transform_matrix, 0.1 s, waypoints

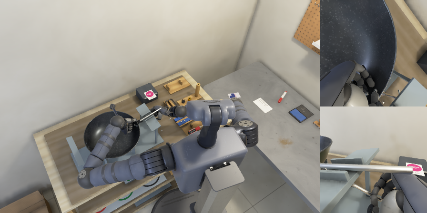R 529 90 104, -1 64 -77, 95 24 19, 0, tips 18 40 105, 19 54 108, 7 45 63, -11 43 56, -22 42 51. L 482 207 179, 28 -84 -46, -23 -52 82, 4, tips 18 -33 106, 18 -60 108, 7 -44 72, -10 -40 64, -22 -39 58. Base. Camera -417 386 1478, 58 -22 -78, -33 -94 2
right matrix: -0.307 0.952 -0.012 0.529 0.730 0.244 0.638 0.090 0.610 0.187 -0.770 0.104; gripper: 0.000; thumb: 0.018 0.040 0.105; index: 0.019 0.054 0.108; middle: 0.007 0.045 0.063; ring: -0.011 0.043 0.056; little: -0.022 0.042 0.051
left matrix: 0.933 -0.226 0.281 0.482 0.128 -0.522 -0.843 0.207 0.337 0.823 -0.458 0.179; gripper: 0.004; thumb: 0.018 -0.033 0.106; index: 0.018 -0.060 0.108; middle: 0.007 -0.044 0.072; ring: -0.010 -0.040 0.064; little: -0.022 -0.039 0.058
base: 0.000 0.000 0.000

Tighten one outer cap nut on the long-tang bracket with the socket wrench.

right matrix: -0.326 0.941 0.092 0.529 0.726 0.186 0.663 0.090 0.606 0.283 -0.743 0.103; thumb: 0.022 0.067 0.082; index: 0.026 0.025 0.081; ring: -0.010 0.043 0.056; little: -0.021 0.041 0.051
left matrix: 0.950 -0.127 0.286 0.482 0.185 -0.510 -0.840 0.207 0.253 0.851 -0.461 0.179; gripper: 0.005; middle: 0.006 -0.044 0.072; ring: -0.010 -0.040 0.066; little: -0.021 -0.039 0.059
base: 0.000 0.000 -0.001
